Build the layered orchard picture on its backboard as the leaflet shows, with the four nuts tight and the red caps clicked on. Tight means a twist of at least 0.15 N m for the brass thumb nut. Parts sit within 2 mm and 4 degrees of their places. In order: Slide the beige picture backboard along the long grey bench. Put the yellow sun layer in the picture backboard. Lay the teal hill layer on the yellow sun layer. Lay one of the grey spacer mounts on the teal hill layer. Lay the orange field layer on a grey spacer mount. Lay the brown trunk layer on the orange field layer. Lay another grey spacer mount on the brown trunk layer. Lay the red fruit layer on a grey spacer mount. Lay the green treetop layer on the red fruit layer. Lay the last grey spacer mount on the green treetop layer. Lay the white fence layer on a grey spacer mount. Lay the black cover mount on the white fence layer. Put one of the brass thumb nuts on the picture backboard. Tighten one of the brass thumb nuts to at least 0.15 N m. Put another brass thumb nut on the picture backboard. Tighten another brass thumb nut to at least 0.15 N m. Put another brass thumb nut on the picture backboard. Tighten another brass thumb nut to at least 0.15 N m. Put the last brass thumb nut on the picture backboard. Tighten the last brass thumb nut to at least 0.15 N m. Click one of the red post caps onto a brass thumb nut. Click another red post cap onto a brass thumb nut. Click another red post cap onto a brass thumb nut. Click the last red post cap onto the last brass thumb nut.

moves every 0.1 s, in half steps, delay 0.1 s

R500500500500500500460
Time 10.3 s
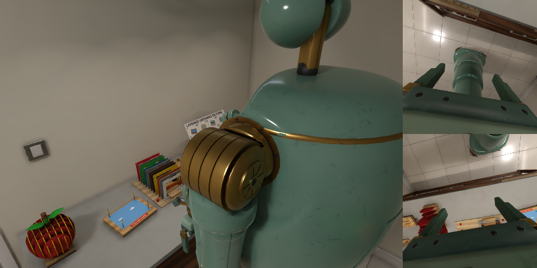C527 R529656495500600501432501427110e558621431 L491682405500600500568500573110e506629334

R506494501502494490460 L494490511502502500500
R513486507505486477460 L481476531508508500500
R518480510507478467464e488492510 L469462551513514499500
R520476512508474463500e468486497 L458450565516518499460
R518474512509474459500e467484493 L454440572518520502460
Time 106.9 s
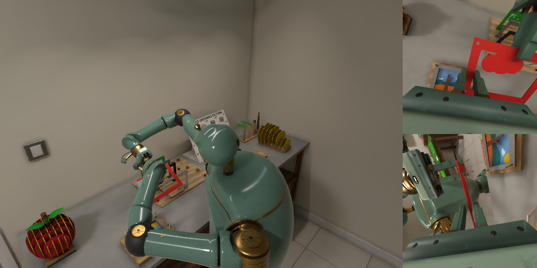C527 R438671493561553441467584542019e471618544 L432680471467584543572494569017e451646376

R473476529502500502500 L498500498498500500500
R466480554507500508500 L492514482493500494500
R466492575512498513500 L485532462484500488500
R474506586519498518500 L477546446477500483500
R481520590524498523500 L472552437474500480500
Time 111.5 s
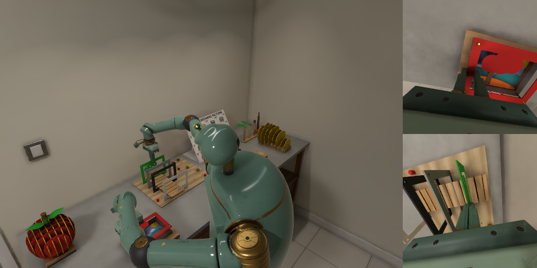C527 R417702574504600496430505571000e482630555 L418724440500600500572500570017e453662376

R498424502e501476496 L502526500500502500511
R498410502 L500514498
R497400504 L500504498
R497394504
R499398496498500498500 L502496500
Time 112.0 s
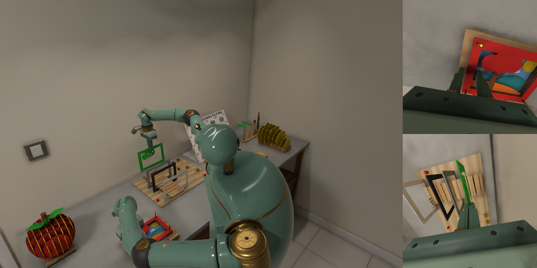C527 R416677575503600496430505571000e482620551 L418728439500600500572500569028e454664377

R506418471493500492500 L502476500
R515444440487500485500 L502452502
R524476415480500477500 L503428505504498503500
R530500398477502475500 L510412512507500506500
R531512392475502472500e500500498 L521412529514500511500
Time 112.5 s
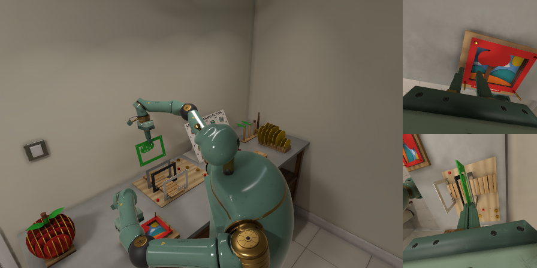C527 R419664560516598485432522570000e479612546 L418715440498600502572500570028e452659375

R531512390475502472500 L531418545521500515500
R531512390475502472500 L534422552525500517500
R531510390475502474500 L534422554526500520500
R531510392473502474500 L534422554526500520500e499480494
R531510392473502474500 L536422553525500517500e500480500
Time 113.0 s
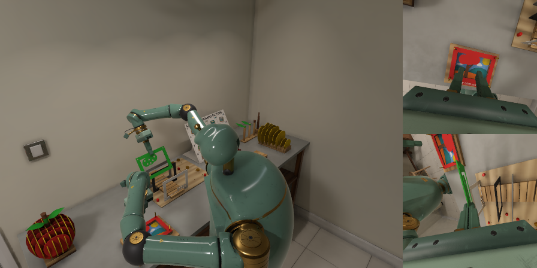C527 R427668531538585464442552563000e478612546 L426693453482596523572497569028e451648370

R531510392475502474500 L534422550525500517500e501476506
R530508394475502474500 L531428547525500517500
R530508396475504474500 L525446536518500514500
R527508401477504475500 L516466522511500508500
R520506426481502482500 L508482512507500504500
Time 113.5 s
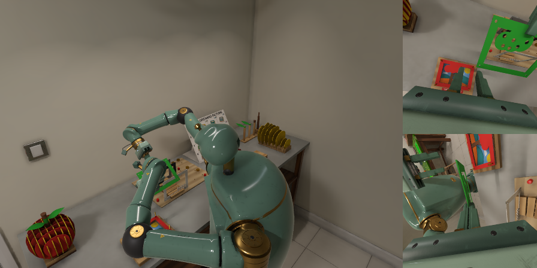C527 R436670502556563446460577549000e474616545 L434675465468586541573495569028e451642372

R512502451486502489500
R507500475493502494500 L502498500
R504500491496502497500
R503500496
hold
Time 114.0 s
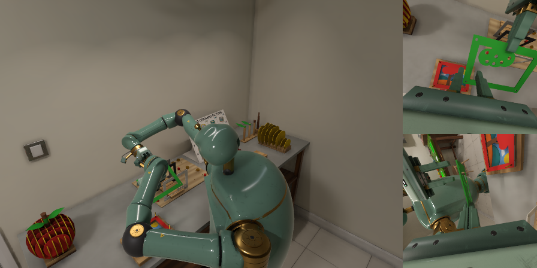C527 R438671493560554441467584542000e471619544 L435674466467584543573494569028e451642372

hold
L494510507
L489522514500500502500
L489524514
L491520512
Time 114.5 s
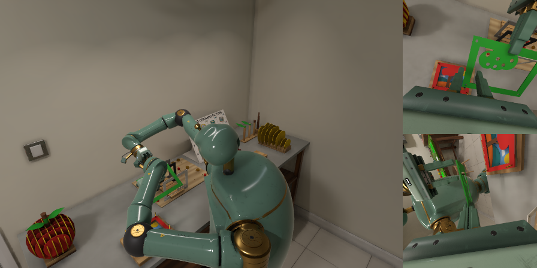C527 R438671493560554441467584542000e471619544 L433677468467584542573494569028e451643373

L494518509
L494514507
hold
L500502500
L502500500500500500472
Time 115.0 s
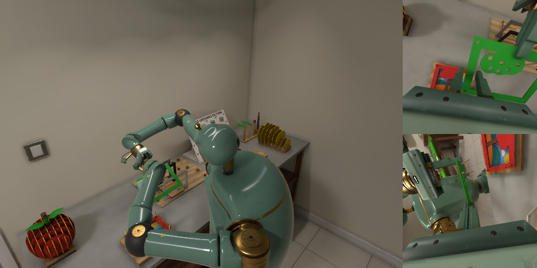C527 R438671493560554441467584542000e471619544 L431681470467584542573494569028e452646375

hold
hold
hold
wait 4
R502500498500500500518
hold
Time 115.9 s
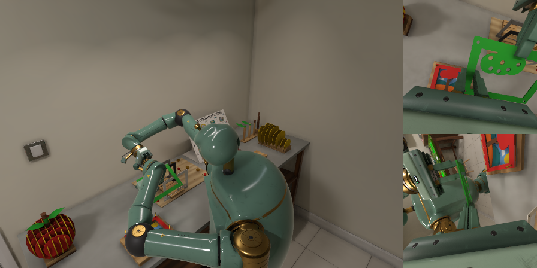C527 R438671493560553441467584542000e471619544 L432681470467584542573494569017e452646376

hold
hold
R498496502
R485486515
R473476531502500502500 L499502496
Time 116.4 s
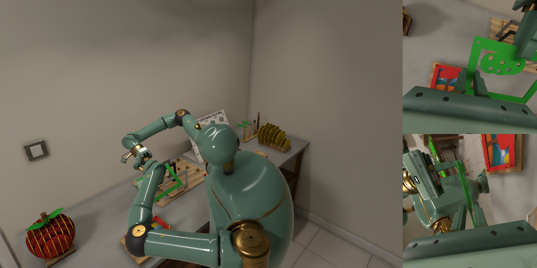C527 R436670494560553441467584542019e470618544 L432681471467584542573494569017e452646376

R470480553509500508500 L492514480493500494500
R475492570515498515500 L483530462484500488500
R486508579520498523500 L479544446477500483500
R494520578523498525500 L474552437474500478500
R498524577525498526500e534502523 L473554433472500478500
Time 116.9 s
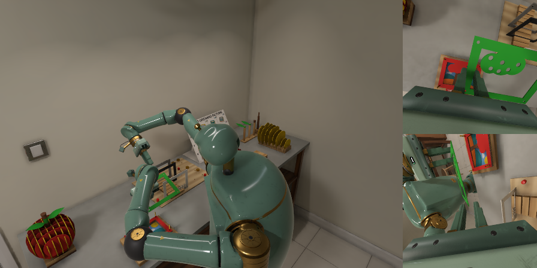C527 R431669511552568448456573552019e472616544 L427689461476592531572496569017e451647373

R498524577525496526500e536506524 L473554433472500480500
R498524577525496526500 L473554433472500480500
R498524577527498526500 L473556435472500480500
R498524577527498526500 L479564446477500483500
R498524577525498526500 L486570460484500488500
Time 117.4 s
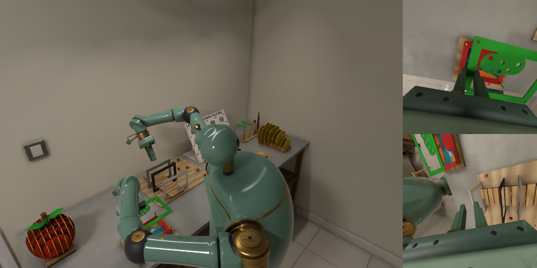C527 R430675532534588467440547565019e482618550 L420704443495600506572499569017e451650373

R496522579525498526500 L492558478491500494500
R496520579525496526500 L497538493
R496520579525496526500 L502518500
R496524577525498526500e544536524 L502506500
R496542567524500523500e542546523
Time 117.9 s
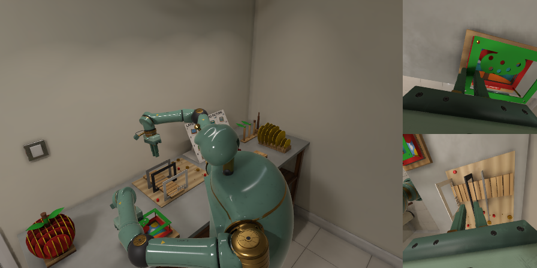C527 R428681554511599489431516571019e493623557 L418716439500600500572500569017e452657375

R498556551519498518500e529546518
R498552528512498511500e518528510
R498536508
R500518500
R500508498
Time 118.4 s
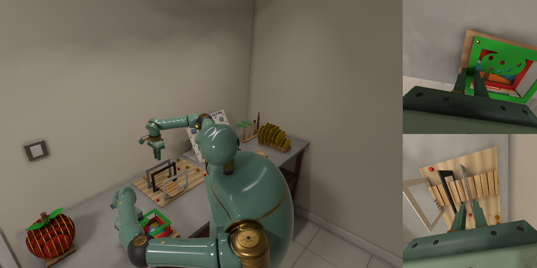C527 R427693563500600500430500571019e500632561 L418716439499600500572500569017e452657375

hold
hold
R502498500
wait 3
R502516498500500500497 L500504500
R502532498 L500510500
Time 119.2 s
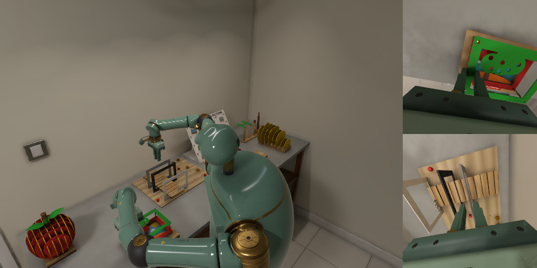C527 R427694563500600500430500571019e500633561 L418716439499600500572500569017e452657375

R500540500 L502512500
R502540500 L502508498
R502534500 L502508498
R500526498 L500508500
R500516500 L500508500
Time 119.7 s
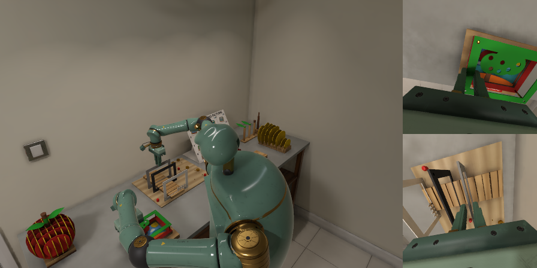C527 R428704563500600500430500571016e499637561 L418719439499600500572500569017e452659375

R500508500 L502508500
hold
R502498498
R502498500500500500485
L500500498
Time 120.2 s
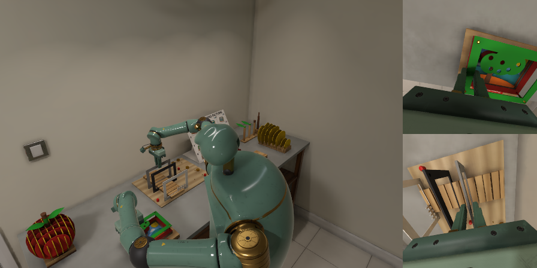C527 R428706563500600500430500571016e499637561 L418721439499600500572500569017e453660375

hold
hold
hold
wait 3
R500478498 L500512500
R500456498 L500524500
